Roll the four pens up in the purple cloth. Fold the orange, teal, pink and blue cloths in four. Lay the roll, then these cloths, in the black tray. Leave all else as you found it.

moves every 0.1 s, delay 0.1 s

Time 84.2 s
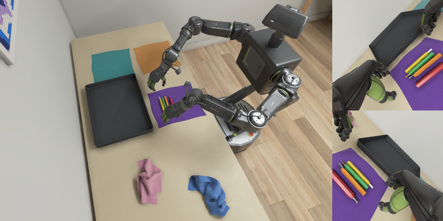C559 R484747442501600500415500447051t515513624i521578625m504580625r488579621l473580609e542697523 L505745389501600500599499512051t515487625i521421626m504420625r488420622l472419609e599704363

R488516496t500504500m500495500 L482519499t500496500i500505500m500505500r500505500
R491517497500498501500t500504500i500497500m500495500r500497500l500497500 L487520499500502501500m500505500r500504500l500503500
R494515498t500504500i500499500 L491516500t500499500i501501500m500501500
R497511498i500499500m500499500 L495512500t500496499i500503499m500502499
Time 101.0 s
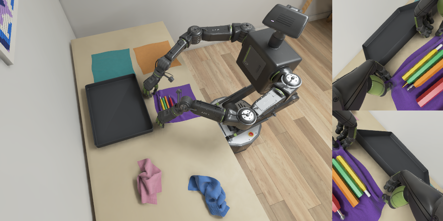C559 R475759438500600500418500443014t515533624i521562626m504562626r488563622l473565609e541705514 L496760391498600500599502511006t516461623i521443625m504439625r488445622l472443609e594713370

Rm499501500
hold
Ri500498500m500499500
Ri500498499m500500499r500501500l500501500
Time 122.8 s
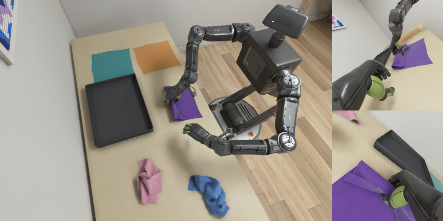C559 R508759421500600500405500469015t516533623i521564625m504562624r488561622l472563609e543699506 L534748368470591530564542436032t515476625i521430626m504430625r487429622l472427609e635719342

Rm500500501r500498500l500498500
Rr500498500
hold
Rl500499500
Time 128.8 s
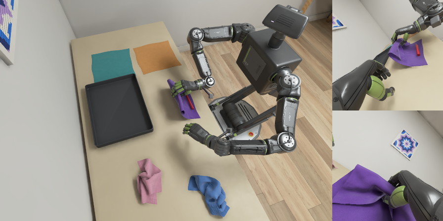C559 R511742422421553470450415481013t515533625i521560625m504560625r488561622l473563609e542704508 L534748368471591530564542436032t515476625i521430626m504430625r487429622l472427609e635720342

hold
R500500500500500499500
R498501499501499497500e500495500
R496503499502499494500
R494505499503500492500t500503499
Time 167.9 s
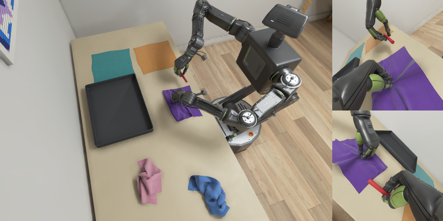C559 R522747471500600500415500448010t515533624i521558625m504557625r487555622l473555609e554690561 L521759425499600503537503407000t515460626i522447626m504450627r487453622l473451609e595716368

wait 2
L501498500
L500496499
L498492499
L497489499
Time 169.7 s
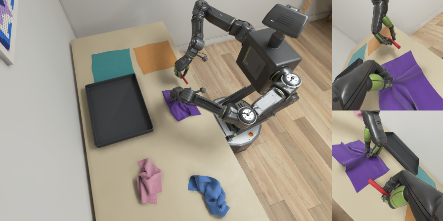C559 R523747466500600500417500445010t515533624i521559625m504557625r487555622l473555609e552690558 L519753425499600502537503407000t515459626i522446626m504449627r487453622l473451609e594712370

R507502464499493501500t499510497
R507504464500493501500e488499468
R507506464500494501500e489500467
R507508466499495500500e491503469
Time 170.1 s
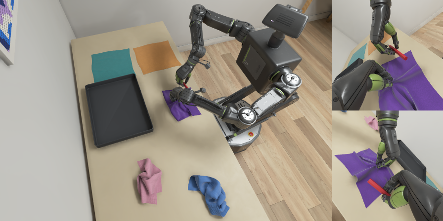C559 R526750448499600499423499436010t515533624i521559625m504557625r487555622l473555609e546690542 L519753425499600502537503407000t515459626i522446626m504449627r487453622l473451609e594711370

R505510470499497500500e493505472
R504511476
R503513483
R502513489
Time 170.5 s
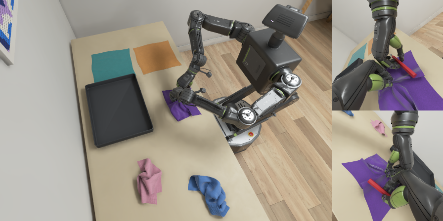C559 R527754438499600499425499434010t515533624i521559625m504557625r487555622l473555609e543692533 L519753425499600503537503407000t515459626i522446626m504449627r487453622l473451609e594712370

R501511495
R501508498 Lt502480493i498510496
R501506500 Lt502479493
R501504500 Li498511496
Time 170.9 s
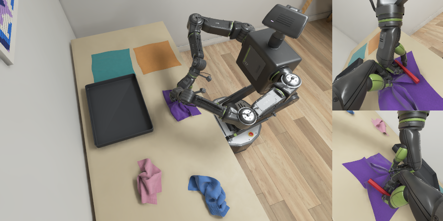C559 R527759436499600498425498434010t515533624i521559625m504557625r487555622l473555609e542695529 L519753424499600503537503407000t515459626i522446626m504449627r487453622l473451609e594712370

hold
hold
L500498501
R502501502
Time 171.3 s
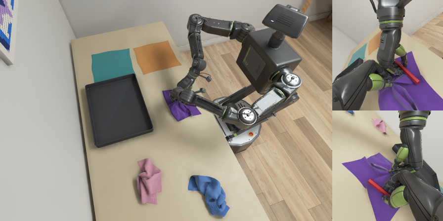C559 R527759436499600498425498434010t515533624i521558625m504557625r487555622l473555609e542696529 L519753424499600503537503407000t514459626i521446626m504449627r487453622l473451609e594712370

R502502503 L499496500
R502502504 L498495499
R503502504 L497495499t502483495i499508497m501507497
R503502505 L498496499t501487496i499507498m500506497
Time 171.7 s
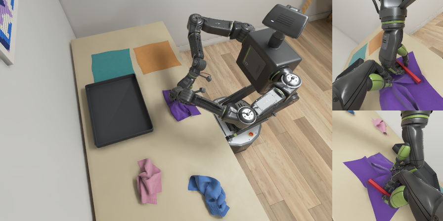C559 R527760436499600498425498434010t515533624i521559625m504557625r487555622l473555609e542696530 L518752424499600503537503407000t514458626i521446626m504449627r487453622l473451609e593711370

R502502505 L498496498
R502502505 L498496498
R502502504 L498496499m501506497
R502502504 L499497500
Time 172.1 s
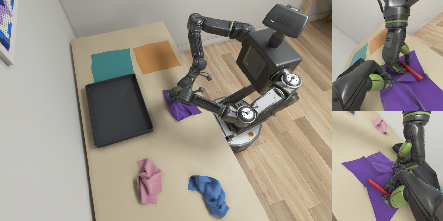C559 R528760437499600498425498434010t515533624i521559625m504558625r487555622l473555609e542696531 L516751423499600503537503407000t514459626i521446627m503450627r487453622l473451609e592710371

L500498500
hold
hold
hold
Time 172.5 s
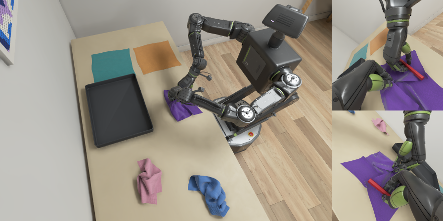C559 R528760438499600498425498434010t515533624i521559625m504558625r487555622l473555609e542696531 L516750423499600503537503407000t514459626i521446627m503450627r487453622l473451609e592710372

R502502503 L499497499
R503502504 L496494499
R503502505 L494490498
R503502506 L492488497
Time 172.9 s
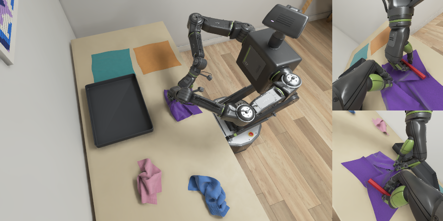C559 R528760438499600498425498434010t515533624i521559625m504558625r487555622l473555609e543696532 L515749423499600503537503407000t514459626i521446627m503450627r487453622l473451609e591710373

R504502506 L490488496
R504502506 L489489496
R503501505 L489491496
R503501504t498509497 L488492496
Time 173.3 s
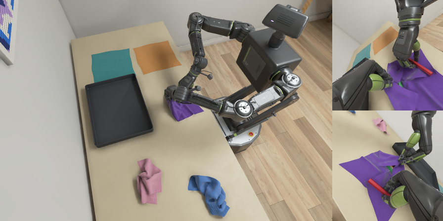C559 R529760440499600498425498434010t515533624i521559625m504558625r487555622l473555609e543696533 L510744421499600503537503407000t514459626i521446627m503450627r487453622l473451609e588707377

R502501503 L487495495
L486498494
R501499501500501500500 L486499494
R501497501500503500500 L487499495
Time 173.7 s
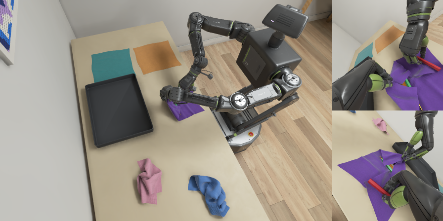C559 R530760441499600498425498434010t515533624i521559625m504557625r487555622l473555609e543696534 L503743419499600503537503407000t514459626i521446627m503450627r487453622l473451609e584704386

R501495500500504500500e500494497 L492500497e486486550
R501493499500504500500 Le491490540
hold
hold
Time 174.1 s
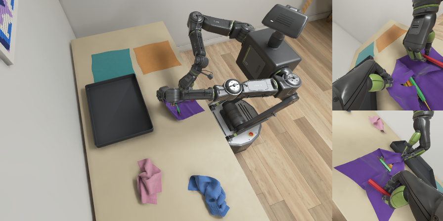C559 R530758441499600498422498438010t515533624i521558625m504557625r487555622l473555609e543694533 L500743418499600503537503407000t514459626i521446627m503450627r487453622l473451609e579700403

R501497499
Le501501496
Le501501492
Le501502490
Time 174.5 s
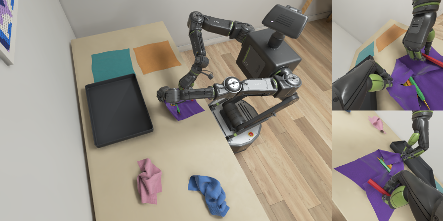C559 R530757440499600498422498438010t515533624i521558625m504557625r487555622l473555609e543694533 L500743418499600503537503407000t514459626i521446627m503450627r487453622l473451609e579699407

L502499500500500500500e501502490
hold
hold
L503499500
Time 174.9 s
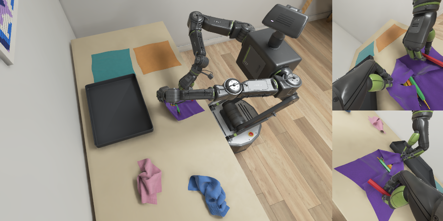C559 R530758440499600498422498438010t515533624i521558625m504557625r487555622l473555609e543694533 L500743418499600503537503407000t514459626i521446627m503450627r487453622l473451609e579699404

hold
R501498500 L501499499500497500500e502503487
R501497500501501500500 L499499499500494500500e505506472
R501495499 L498500497499490500500
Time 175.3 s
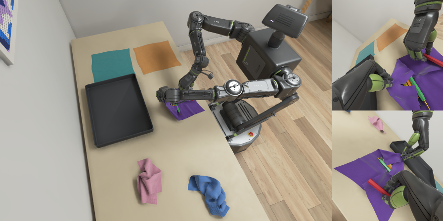C559 R530757441499600499422498438010t515533624i521558625m504557625r487555622l473555609e543693533 L499743418499600502540502408000t514459626i521446627m503450627r487453622l473451609e579700402

R501493499501501500500 L497501497500487500500
R500493500500502500500 L495502497500485500500
R500494500500502499500 L493502497499485500500e503506491
R500494500 L493502497499485499500
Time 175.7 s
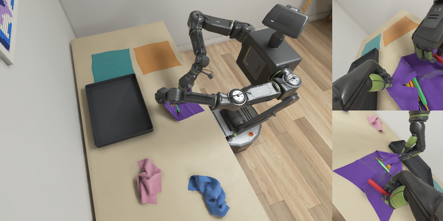C559 R530755440499600499420499440010t515533624i521558625m504557625r487555622l473555609e543692532 L497744416499600501557501418000t514459626i521446627m503450627r487453622l473451609e582702390

R500495499501501500500 L493504497500485499500
R500496499 L493505496500485500500
R501496499500501500500 L494505496500485501500
R501496499500501500500 L493505497500485500500
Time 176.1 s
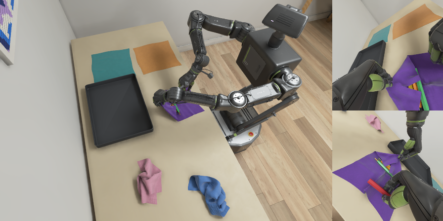C559 R529753440500600500419500441010t515533624i521558625m504557625r487555622l473555609e543691531 L493747415500600501576500435000t514459626i521446627m503450627r487453622l473451609e584704387

R500497498500501500500 L493506497500485500500
R499498497500502500500 L492508497499485500500
R500498497 L492510496499485500500
R500498496 L493510497500485500500
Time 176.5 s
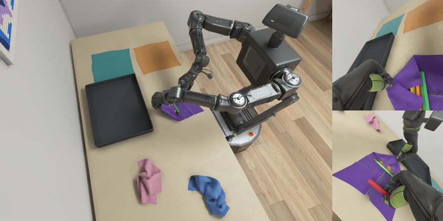C559 R529753439500600500418500443010t515533624i521558625m504557625r487555622l473555609e543691530 L489750413500600500587500451000t514459626i521446627m503450627r487453622l473451609e584705387

R499498496500501500500 L493511497500486501500
R499498496 L493512498500488501500
R500499496500501500500t500510498 L494512497500488500500
R500499496 L495510497500490500500
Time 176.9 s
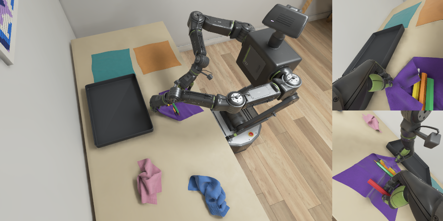C559 R528752437500600500417500444010t515533624i521558625m504557625r487555622l473555609e543690528 L486756412500600501595500470000t514459626i521446627m503450627r487453622l473451609e583706389

L497506498500493500500
R500498499 L499503499
L501500500499499500500
hold
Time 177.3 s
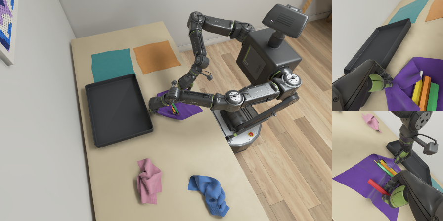C559 R528752436500600500417500444010t515533625i521559625m504558625r487555622l473555609e543691527 L484758412500600500598500479000t514459626i521446627m503450627r487453622l473451609e582708392

Lt501485495
Lt501487496
Lt501492497i500503498m501502498r500497501l499496501
Lt501503499i500495499m501492499r500492500l498489501
Lt500513499i500490500m501485499r499483500l499483501
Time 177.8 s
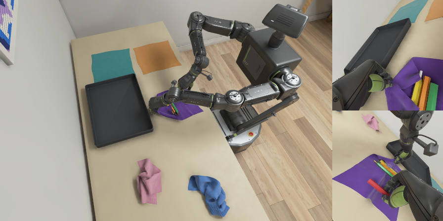C559 R528752436500600500417500444010t515533625i521559625m504558625r487555622l473555609e543691527 L484758412500600500598500479000t515459626i521445627m503449627r487451622l472449609e582707392

Lt500515499i500488499r500486500
R501499500 L501499500t500515499m500489500r501492499l501492499
Lt500508499m500495499r501494500l501494499
Lt500502500i500499500
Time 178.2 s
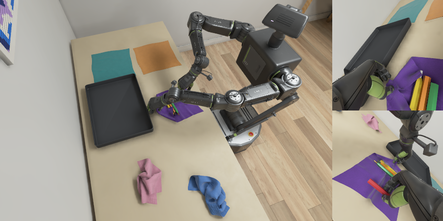C559 R528752436500600500417500444010t515533625i521559625m504558625r487555622l473555609e543691527 L484759412500600500598500479026t515474624i521433625m504433626r488436621l472433609e582708392

hold
hold
Lt500499500
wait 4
L502499500
hold
hold
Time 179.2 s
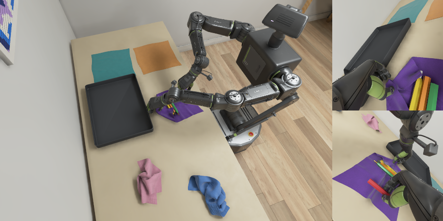C559 R528752436500600500417500444010t515533625i521559625m504558625r487555622l473555609e543691527 L484758412500600500598500479025t515473624i521433625m504433625r488433622l472430609e582708392

L502495500i500499500
L502491500t500501500m500499501r500498500l500499500
L503486500
L504484499t500502500i500498500m500498500r500498500l500498500
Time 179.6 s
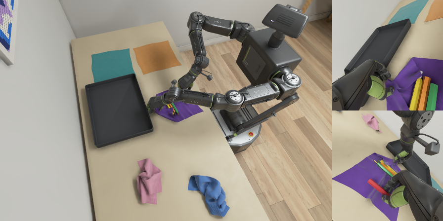C559 R528752436500600500417500444010t515533625i521559625m504558625r487555622l473555609e543691527 L484757412500600500598500479026t515473624i521433625m504433625r488432622l472430609e582707392

L504483498t500502500
L507482496t500503500i500497500m500497500r500497500l500497500e504489491
L515480487501503500500e509488477
L523481476501506500500t500503500i500497500m500497500r500497500l500497500e516490465
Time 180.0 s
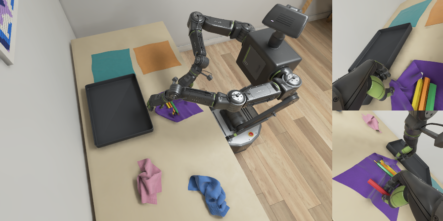C559 R528752436500600500417500444010t515533625i521559625m504558625r487555622l473555609e543690527 L486750411500600500598500479030t515476624i521431626m504430625r488430622l472428609e583703388

L528485469500508500500
L529487466500509500500t500502500i500498500m500498500r500498500l500498500
L529491466500510500500r500499500
L529493467500510500500t500502500i500498500m500499500r500499500l500498500
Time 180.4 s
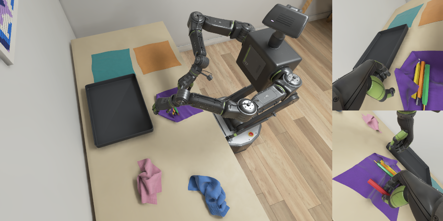C559 R528752436500600500417500444010t515533625i521559625m504558625r487555622l473555609e543690527 L498743396500600500594500466036t515479624i521427626m504427625r488427622l472425609e595700368

L529494467500510500500m500499500r500499500
L528495468500509500500m500499500e523502477
L523496474500508500500e516500484
L516497481500506499500
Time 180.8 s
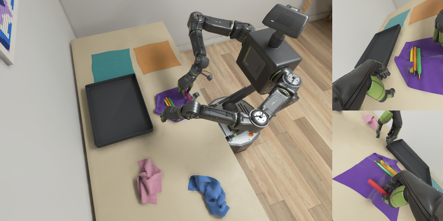C559 R528752436500600500417500444010t515533625i521559625m504558625r487555622l473555609e543691527 L508742384499600500589500455039t515480624i521426626m504426625r487426622l472423609e603701359

L509498491
L503498498
L501499501500500500500
hold
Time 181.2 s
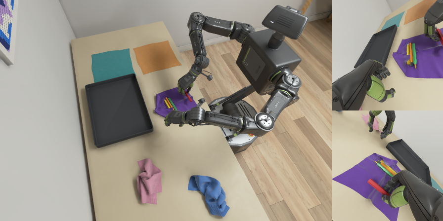C559 R528752436500600500417500444010t515533625i521559625m504558625r487555622l473555609e543691527 L512741378500600500586500450039t515480624i521426626m504426625r487426622l472423609e606702356

R500500500
R497500496
R494501491500499500500
R489502485500498500500
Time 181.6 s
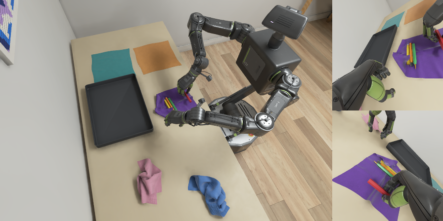C559 R527753435500600500417500444010t515533625i521559625m504558625r487555622l473555609e543691526 L512741378500600500586500450039t515480624i521426626m504426625r487426622l472423609e606702356

R486503481500497501500
R485504482500497501500
R486505485500497500500
R489505489499498500500
